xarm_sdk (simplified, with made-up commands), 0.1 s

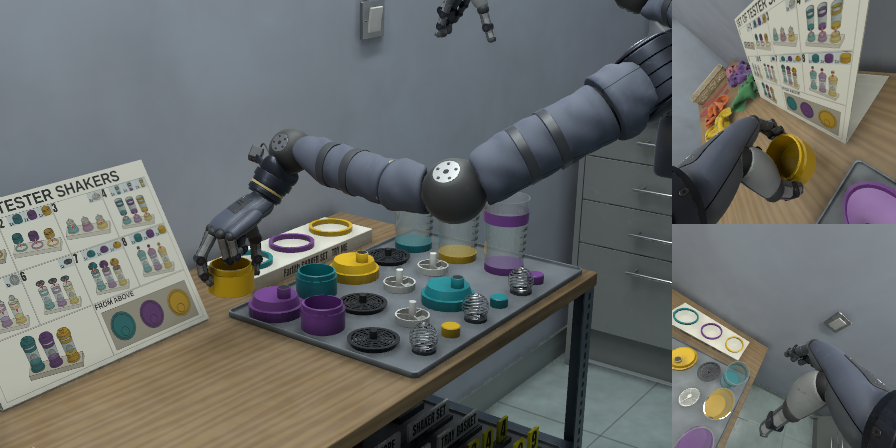R 595 -30 446, -1 0 -100, 100 0 -1, 96, tips 15 -12 123, 21 106 124, 4 106 125, -13 107 122, -28 104 102. L 621 563 119, 0 0 -100, -34 -94 0, 67, tips 15 -6 125, 24 -88 125, 6 -88 125, -10 -42 56, -22 -42 51. Base. Camera -600 1651 738, 64 -70 -31, -74 -67 0
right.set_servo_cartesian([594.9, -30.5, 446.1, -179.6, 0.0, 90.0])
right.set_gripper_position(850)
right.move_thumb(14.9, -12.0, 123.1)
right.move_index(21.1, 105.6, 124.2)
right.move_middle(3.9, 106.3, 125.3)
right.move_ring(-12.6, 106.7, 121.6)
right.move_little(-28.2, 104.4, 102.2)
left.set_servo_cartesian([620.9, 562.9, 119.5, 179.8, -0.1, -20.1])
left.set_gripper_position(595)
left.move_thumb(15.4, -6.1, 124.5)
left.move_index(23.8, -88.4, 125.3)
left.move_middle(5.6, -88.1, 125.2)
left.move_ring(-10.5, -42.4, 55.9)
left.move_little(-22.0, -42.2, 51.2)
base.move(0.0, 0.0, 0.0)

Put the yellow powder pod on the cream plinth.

right.set_servo_cartesian([588.7, -30.5, 449.2, -180.0, 0.0, 90.0])
left.set_servo_cartesian([616.7, 563.4, 122.5, 180.0, -0.4, -20.1])
left.set_gripper_position(466)
left.move_thumb(17.1, -35.6, 121.0)
left.move_index(22.7, -74.0, 124.7)
left.move_middle(5.8, -72.7, 122.3)
left.move_ring(-10.7, -42.7, 55.6)
left.move_little(-21.4, -41.4, 52.0)
base.move(0.3, 0.0, -0.8)
